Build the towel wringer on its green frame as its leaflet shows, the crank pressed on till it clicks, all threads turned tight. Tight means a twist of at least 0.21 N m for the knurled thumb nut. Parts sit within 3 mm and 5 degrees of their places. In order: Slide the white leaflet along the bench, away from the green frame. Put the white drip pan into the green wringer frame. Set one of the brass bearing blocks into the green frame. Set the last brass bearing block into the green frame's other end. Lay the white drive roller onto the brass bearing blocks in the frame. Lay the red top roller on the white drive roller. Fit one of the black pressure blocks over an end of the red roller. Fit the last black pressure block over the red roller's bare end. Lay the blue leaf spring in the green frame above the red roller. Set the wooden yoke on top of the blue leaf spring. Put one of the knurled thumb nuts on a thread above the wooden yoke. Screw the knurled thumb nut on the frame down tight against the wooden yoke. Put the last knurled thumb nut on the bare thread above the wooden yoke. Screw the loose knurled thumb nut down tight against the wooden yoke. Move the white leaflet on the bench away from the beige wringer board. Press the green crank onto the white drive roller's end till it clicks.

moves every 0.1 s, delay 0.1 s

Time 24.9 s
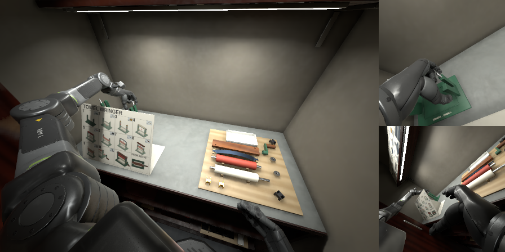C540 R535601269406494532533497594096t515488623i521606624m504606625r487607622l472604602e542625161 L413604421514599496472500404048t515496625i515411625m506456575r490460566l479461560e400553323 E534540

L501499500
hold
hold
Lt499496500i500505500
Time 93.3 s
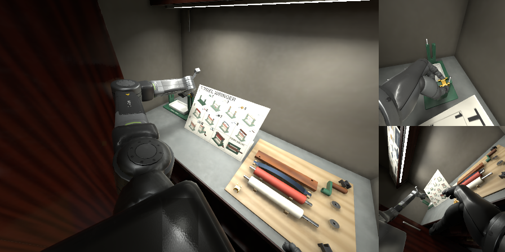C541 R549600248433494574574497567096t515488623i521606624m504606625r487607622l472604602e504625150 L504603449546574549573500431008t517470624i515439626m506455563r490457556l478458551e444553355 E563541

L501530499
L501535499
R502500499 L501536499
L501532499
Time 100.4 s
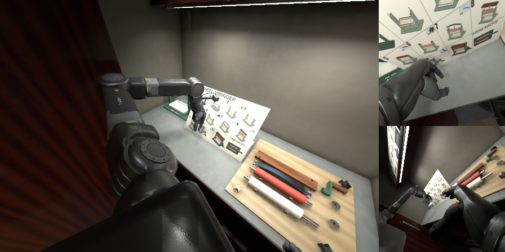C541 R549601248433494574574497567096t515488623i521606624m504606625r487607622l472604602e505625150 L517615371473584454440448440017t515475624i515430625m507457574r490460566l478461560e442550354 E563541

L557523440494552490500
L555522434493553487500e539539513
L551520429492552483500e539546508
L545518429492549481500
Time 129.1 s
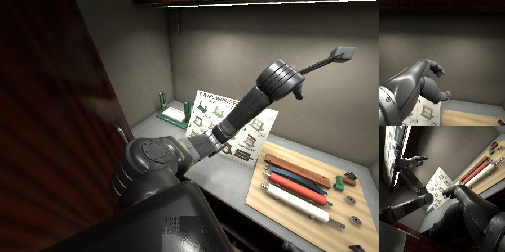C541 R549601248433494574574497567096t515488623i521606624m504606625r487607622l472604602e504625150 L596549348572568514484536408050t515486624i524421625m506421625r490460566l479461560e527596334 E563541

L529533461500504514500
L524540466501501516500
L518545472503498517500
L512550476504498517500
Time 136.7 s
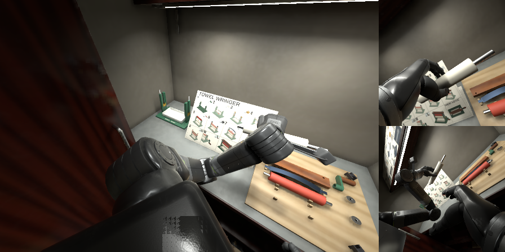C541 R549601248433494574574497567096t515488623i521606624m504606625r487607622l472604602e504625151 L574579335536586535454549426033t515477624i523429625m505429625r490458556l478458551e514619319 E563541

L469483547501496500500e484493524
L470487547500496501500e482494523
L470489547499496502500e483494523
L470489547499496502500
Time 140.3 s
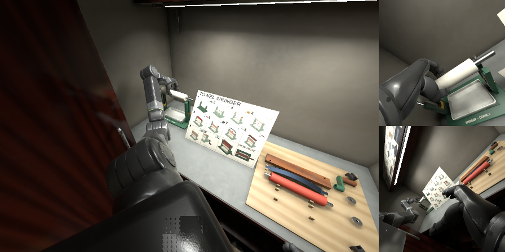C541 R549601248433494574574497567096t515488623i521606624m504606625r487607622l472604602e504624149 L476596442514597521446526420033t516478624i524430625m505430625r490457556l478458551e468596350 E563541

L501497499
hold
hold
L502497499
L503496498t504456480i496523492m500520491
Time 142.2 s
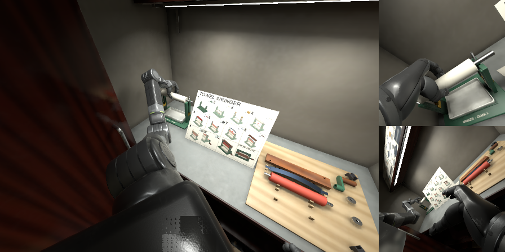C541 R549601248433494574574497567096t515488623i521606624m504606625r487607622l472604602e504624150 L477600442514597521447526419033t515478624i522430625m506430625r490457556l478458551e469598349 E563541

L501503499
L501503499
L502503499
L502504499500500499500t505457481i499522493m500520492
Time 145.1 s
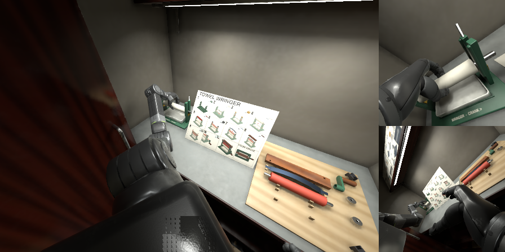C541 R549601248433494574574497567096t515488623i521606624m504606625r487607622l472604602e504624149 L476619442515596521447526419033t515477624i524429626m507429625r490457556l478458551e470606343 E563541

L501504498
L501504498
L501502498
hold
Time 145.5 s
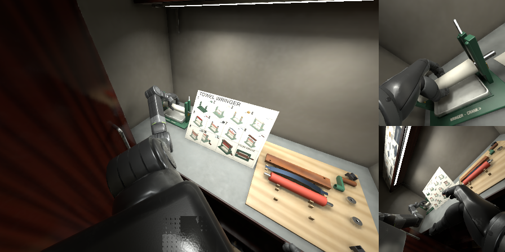C541 R549601248433494574574497567096t515488623i521606624m504606625r487607622l472604602e504624149 L476622442515596522447526419033t515477624i524429626m507429625r490457556l478458551e471607343 E563541

hold
L501497499500500500500
hold
hold
hold
L501497499500500500500
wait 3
L501498499t504461485i497521494m498519493
Lt502481495i499510498m499509497
Lt500501500i500499500m501500500
Lm501499500
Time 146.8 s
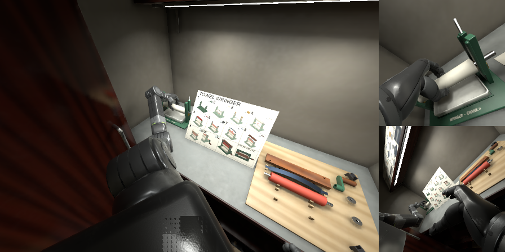C541 R549601248433494574574497567096t515488623i521606624m504606625r487607622l472604602e504624150 L476621442515596522447527419034t515478624i524429626m506429626r490457556l478458551e471607343 E563541

Lt500501500i500499500m501499500
L502499499t500501500i500498500m500498500
Lt500503500i500497500m500497500
Lt500508499i500492499m499492499r500502503l501502504
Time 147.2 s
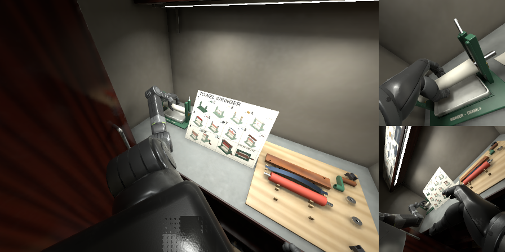C541 R549601248433494574574497567096t515488623i521606624m504606625r487607622l472604602e504625150 L476621442515596522447527419039t515480625i524426626m508426626r490457556l478458551e471606343 E563541

Lt500506500i500495500m499495500r500501503l500501503
Lt500502500i500498500m499498500r500502506l501502506
Lm500502500
L501491499500501501500l500500503
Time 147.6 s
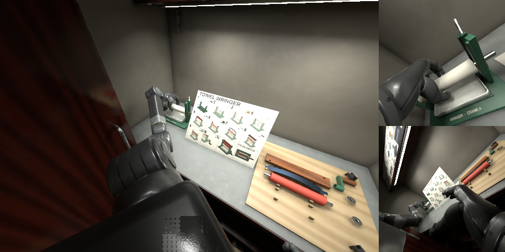C541 R549601248433494574574497567096t515488623i521606624m504606625r487607622l472604602e504625150 L476621442515596522447527419050t515486624i524421626m506421626r490459561l478460555e471607343 E563541

L501480498t500499500i500501500m500501500r500500502l500500502
L501466499r500500502l500500502
L502459499r500500502
L502461500r500500502
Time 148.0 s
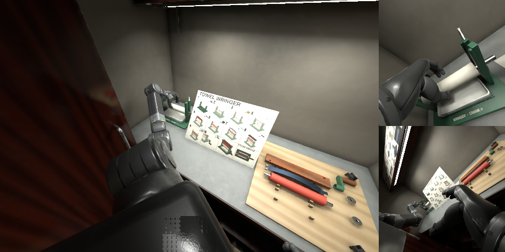C541 R549601248433494574574497567096t515488623i521606624m504606625r487607622l472604602e504625150 L476613442515596522447526420048t515485624i524422626m507422625r490459564l478461559e470603346 E563541

L501469499l501500501
L501482499
L501491499
Lr500501501
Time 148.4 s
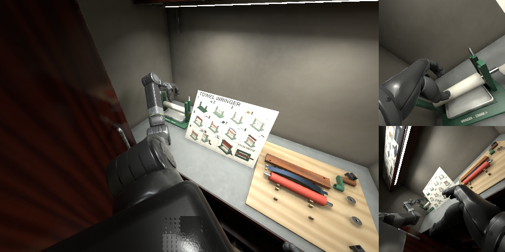C541 R549601248433494574574497567096t515488623i521606624m504606625r487607622l472604602e504625150 L476603442515597522447526420048t515485624i524422626m507422626r490459565l479461560e469600349 E563541

hold
L502499500
L502495497t500501500i500499500m500498500
L502484489
L502471480m500499500
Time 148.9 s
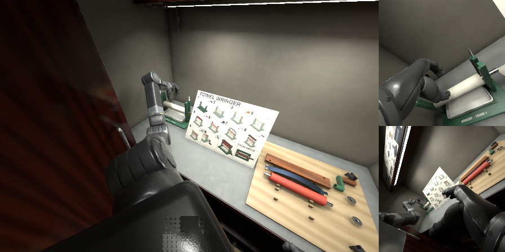C541 R549601248433494574574497567096t515488623i521606624m504606625r487607622l472604602e504625150 L476600440515597521447526420049t515485624i524421626m507421626r490460566l479461560e469600348 E563541

L502460471
L505456466500500499500
L513458463
L523465461500501499500
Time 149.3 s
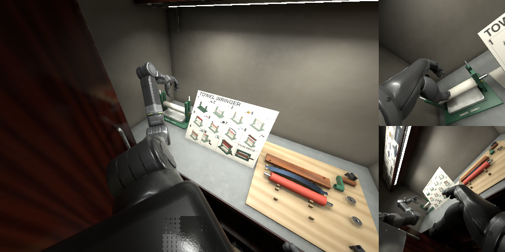C541 R549601248433494574574497567096t515488623i521606624m504606625r487607622l472604602e505625150 L478584428516596522447527420049t515485624i524421626m507421626r490460566l479461560e469600348 E563541

L533475460499502500500
L540484460500503500500
L545492462e502513491
L548497464500503499500e488513488
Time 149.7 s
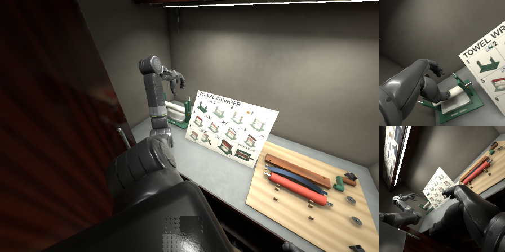C541 R549601248433494574574497567096t515488623i521606624m504606625r487607622l472604602e504625150 L492577413516596523445528421049t515485624i524421626m507421626r490460566l479461560e472603346 E563541

L550501465e476509488
L550503466500503499500e478505490
L551505466500503500500e491505493
L551505467500503500500e505505497
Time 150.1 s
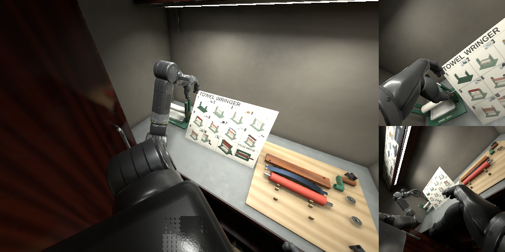C541 R549601248433494574574497567096t515488623i521606624m504606625r487607622l472604602e505625150 L510578399517596523443528423049t515485624i524421626m507421626r490460566l479461560e465606343 E563541

L552505467500503499500
L551505467500503499500
L550504466501503499500
L549504467501503500500
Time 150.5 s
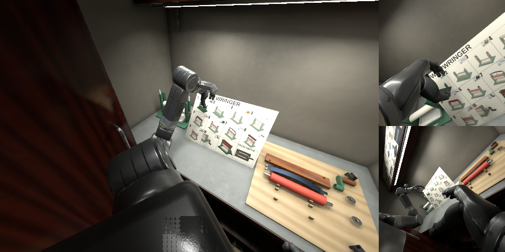C541 R549601248433494574574497567096t515488623i521606624m504606625r487607622l472604602e504625150 L529580386518596523440529425049t515485624i524421626m507421626r490460566l479461560e470608342 E563541

L549504467
L549504467500502500500
L550504467500503499500
L550505467501503499500
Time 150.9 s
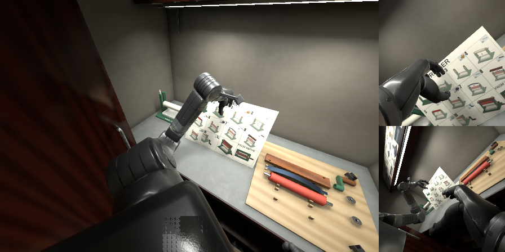C541 R549601248433494574574497567096t515488623i521606624m504606625r487607622l472604602e504625150 L548582373519596523438530427049t515485624i524421626m507421626r490460566l479461560e480607344 E563541

L549505467501503499500
L549505466
L548506466500502500500
L548508466500502500500
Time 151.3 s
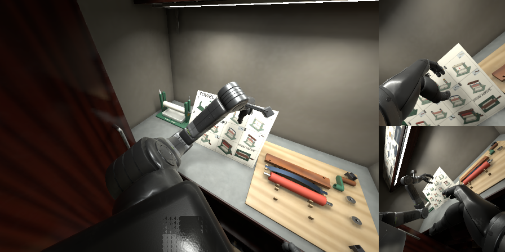C541 R549601248433494574574497567096t515488623i521606624m504606625r487607622l472604602e504625150 L567585360520595523436531429049t515485624i524421626m507421626r490460566l479461560e494607343 E563541

L546511466
L545514465
L542518463500499500500e534509475
L540522463e532512470
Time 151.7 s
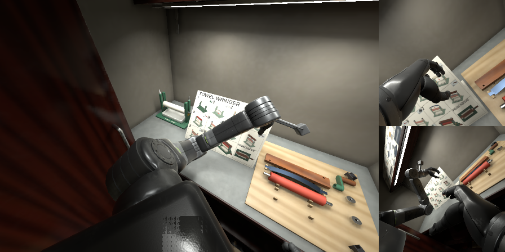C541 R549601248433494574574497567096t515488623i521606624m504606625r487607622l472604602e504625150 L584590346520595523436531430049t515485624i524421626m507421626r490460566l479461560e509609335 E563541

L538526462499498500500e527512469
L535528463499497500500
L532531463499496500500
L530534463499495501500e517508473
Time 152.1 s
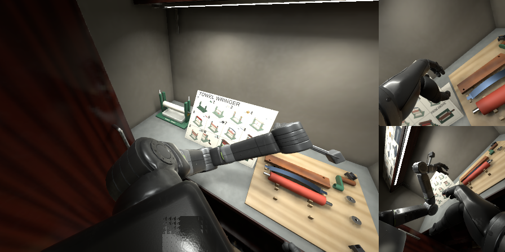C541 R549601248433494574574497567096t515488623i521606624m504606625r487607622l472604602e504625151 L598601331518596523439530427049t515485624i524421626m507421626r490460566l479461560e518613323 E563541

L528535464498495501500e516505476
L528536464498495501500e515505474
L526536465498495500500e514505471
L524534467499495500500
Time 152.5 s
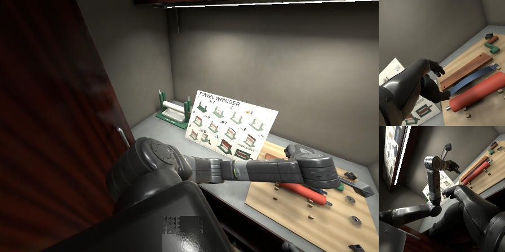C541 R549601248433494574574497567096t515488623i521606624m504606625r487607622l472604602e504625151 L609616317515596522444527422049t515485624i524421626m507421626r490460566l479461560e524615313 E563541

L520527473499496500500
L514519481499497500500
L507509491
hold
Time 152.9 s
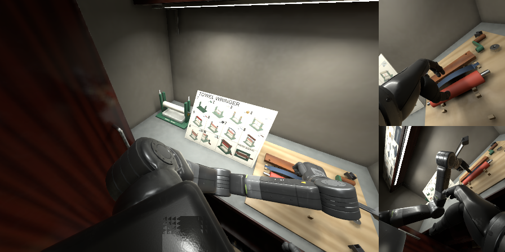C541 R549601248433494574574497567096t515488623i521606624m504606625r487607622l472604602e503625151 L615624309514597522447526419049t515485624i524421626m507421626r490460566l479461560e527616305 E563541

hold
hold
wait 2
L499501502
hold
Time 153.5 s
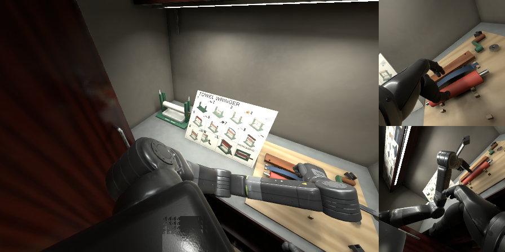C541 R549601248433494574574497567096t515488623i521606624m504606625r487607622l472604602e503625151 L615624309514597522447526419049t515485624i524421626m507421626r490460566l479461560e527616305 E563541

hold
hold
L500509500
L499519499500501500500
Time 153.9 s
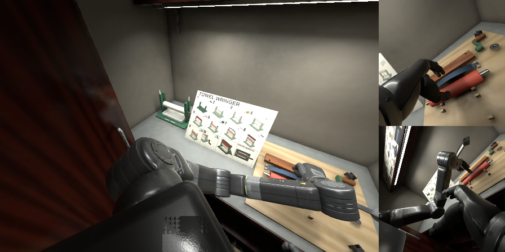C541 R549601248433494574574497567096t515488623i521606624m504606625r487607622l472604602e503625151 L615625309515597522447526419049t515485624i524421626m507421626r490460566l479461560e527617305 E563541

L498526499
L499526500
L499522501
L499518501
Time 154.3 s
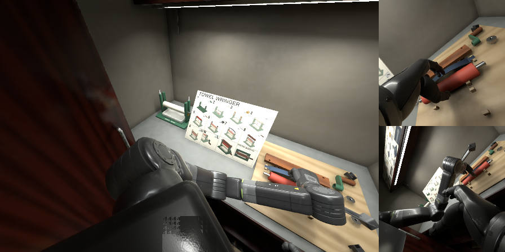C541 R549601248433494574574497567096t515488623i521606624m504606625r487607622l472604602e504625151 L614635308514597522447526420049t515485624i524421626m507421626r490460566l479461560e523620304 E563541

L500509501
hold
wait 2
Lt500495500i500506500m500505500
hold
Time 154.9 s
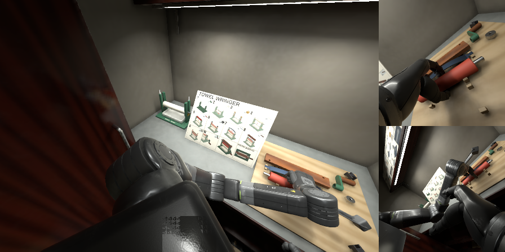C541 R549601248433494574574497567096t515488623i521606624m504606625r487607622l472604602e504625151 L614638309515597522447526420049t515485624i524421626m507421626r490460566l479461560e522620304 E563541

Lt500495500i500506500m500505500
Lt500496500i500506500m500505500
Lt500496500i500501500m500505500
Lt500496500m500503500
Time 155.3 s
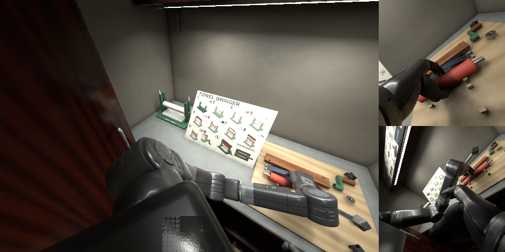C541 R549601248433494574574497567096t515488623i521606624m504606625r487607622l472604602e503625151 L614638309515597522447526420038t515480624i524428626m507427626r490460566l479461560e522620304 E563541

Lt500492499i499507499m500504499r500500499
Lt502476493i498516496m499512495r500500497l500500498
L500500500t504461485i497523493m499520492
Lt505458482i497524492m499522491r500500497l501500497
Lt505458482i497526492m499523491r500500497
Lr500500497l501500497
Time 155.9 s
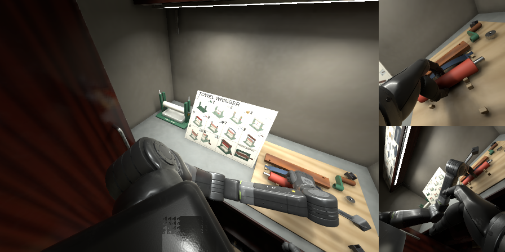C541 R549601248433494574574497567096t515488623i521606624m504606625r487607622l472604602e503625151 L614638309515597522447526420033t515477624i523429626m506429625r490460563l479461557e522620304 E563541

L500494500r500500497
L500485500r500500497l500500498e506495504
L500474500r500499497l500500498
L500466501500500500500
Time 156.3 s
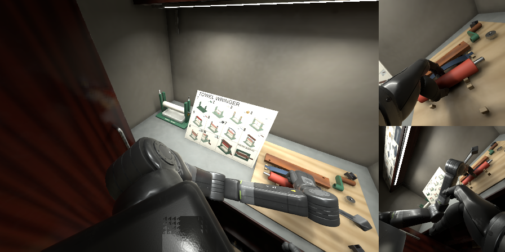C541 R549601248433494574574497567096t515488623i521606624m504606625r487607622l472604602e503625151 L614635308514597521446526420033t515478624i523430626m506430625r490460560l479461554e523619305 E563541

L500465500t505457481m499521491r500499498l500499498
L500471500
L500481500
Lr499499499l500499499
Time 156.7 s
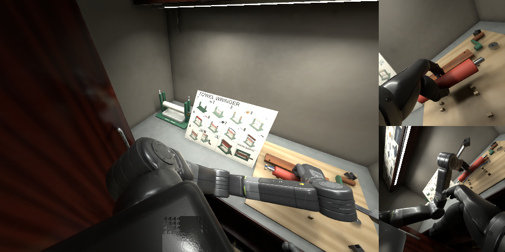C541 R549601248433494574574497567096t515488623i521606624m504606625r487607622l472604602e503625151 L614624308514597521446526420033t515478624i523430626m505430625r491459557l479460552e527616305 E563541

hold
hold
L493484506502499499500r500498499l500499499
L485470511505498498500
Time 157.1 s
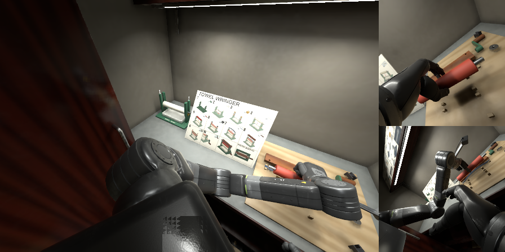C541 R549601248433494574574497567096t515488623i521606624m504606625r487607622l472604602e503625151 L613622309514597522446526420033t515478624i523430626m505430625r490458556l478459551e527616306 E563541

L478456517507496496500e500493518
L475453519508496496500e500491521
L474449521509495496500e502488522
L473449522509495497500e502488519
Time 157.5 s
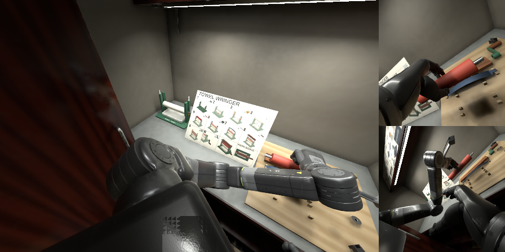C541 R549601248433494574574497567096t515488623i521606624m504606625r487607622l472604602e503625151 L604604316518593533452538420033t515478624i523430626m505430625r490457556l478458551e527613313 E563541

L472450524508496497500e501494509
L471453526507497497500e499501501
L469459529507497497500e496503502
L467462533507497497500e493500510
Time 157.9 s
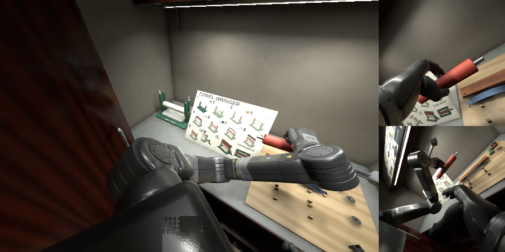C541 R549601248433494574574497567096t515488623i521606624m504606625r487607622l472604602e503625151 L593586327521588543458547423033t515478624i523430626m505430625r490457556l478458551e527612315 E563541

L465467537506497498500t504457481i498524491
L465471539504499498500e486499518
L464477542e486506507
L464482544502500499500e486510500
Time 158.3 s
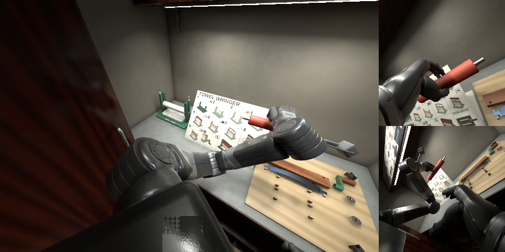C541 R549601248433494574574497567096t515488623i521606624m504606625r487607622l472604602e504625150 L579575343523585548461553425033t514478624i524431625m505430625r490457556l478458551e522612321 E563541

L464487545e487511498
L464489546501501500500e484507506
L463490547e480503516
L464491547501502500500
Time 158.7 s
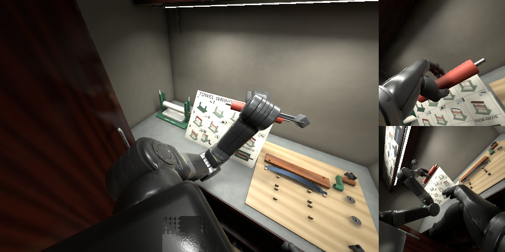C541 R549601248433494574574497567096t515488623i521606624m504606625r487607622l472604602e504625150 L565571361524584548460554426033t514478624i524431625m505430625r490457556l478458551e515615323 E563541

L464491547
L464491546500501499500
L464491546500501499500e474495521
L465491545500502500500e470493524
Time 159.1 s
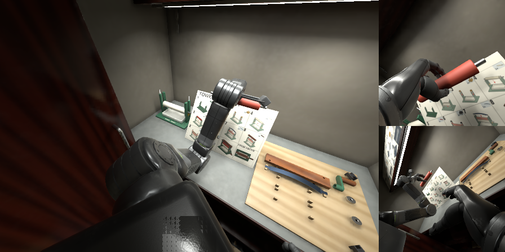C541 R549601248433494574574497567096t515488623i521606624m504606625r487607622l472604602e504625150 L551568380526584547459554426033t514478624i524431625m505430625r490457556l478458551e506614331 E563541

L464491546
L463491546500501500500
L464490545500502499500
L464490546
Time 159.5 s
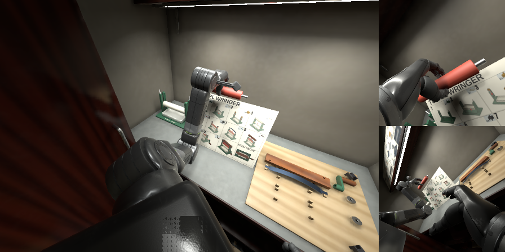C541 R549601248433494574574497567096t515488623i521606624m504606625r487607622l472604602e504625150 L537565399527584546457553427033t513478624i524431625m505430625r490457556l478458551e496610339 E563541

L465490546501501500500
L465490546501501500500
L465490545500502500500
L464490545
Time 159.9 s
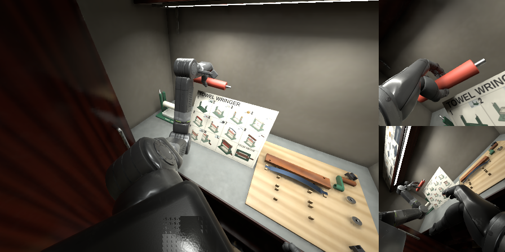C541 R549601248433494574574497567096t515488623i521606624m504606625r487607622l472604602e504624150 L523563418528584546455554428033t513478624i524431625m505430625r490457556l478458551e489603346 E563541

L464491546500501500500
L464491546501501500500
L463494544500501500500t507456480i497522492
L461497542499501501500
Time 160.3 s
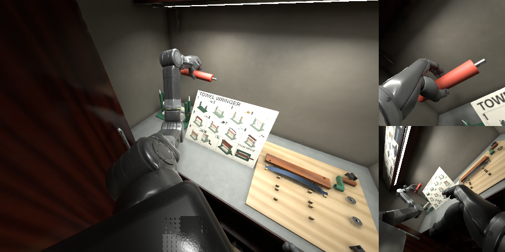C541 R549601248433494574574497567096t515488623i521606624m504606625r487607622l472604602e504624150 L508560436529585544454553429033t513479624i524431625m505430625r490457556l478458551e482594353 E563541

L458505537497501502500
L456513530495501504500
L459525515492501505500
L463534501490500507500
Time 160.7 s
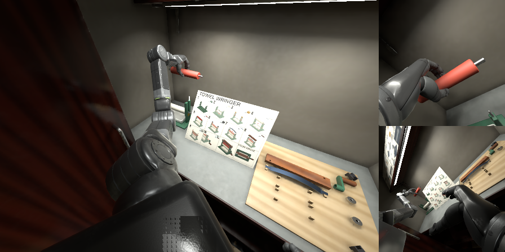C541 R549601248433494574574497567096t515488623i521606624m504606625r487607622l472604602e504624149 L491566449527589538451546426033t514478624i523431625m505430625r490457556l478458551e473585357 E563541

L468541489489500508500
L472541484489499508500
L479535484491499507500
L485527488493499506500
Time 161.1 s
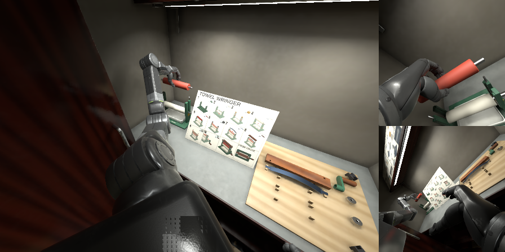C541 R549601248433494574574497567096t515488623i521606624m504606625r487607622l472604602e504624149 L479583444518595525448531420033t514478624i523431625m505430625r490457556l478458551e468590354 E563541

L493522493496500504500
L499522497
L501522499
L502518499
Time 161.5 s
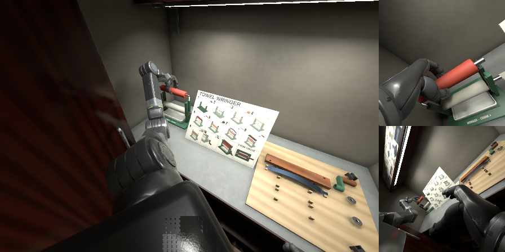C541 R549601248433494574574497567096t515488623i521606624m504606625r487607622l472604602e505624149 L476593442515597521447526420033t514478624i523431625m505430625r490457556l478458551e468594351 E563541

L501509499
hold
L501497499
hold
hold
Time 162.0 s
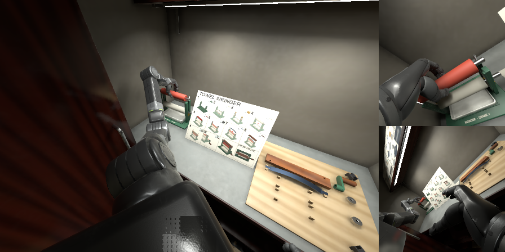C541 R549601248433494574574497567096t515488623i521606624m504606625r487607622l472604602e504624149 L476596442515597521447526419033t515478624i523431625m505430625r490457556l478458551e468596350 E563541

hold
L502497499
L503496498
L503495497
hold
L502497498
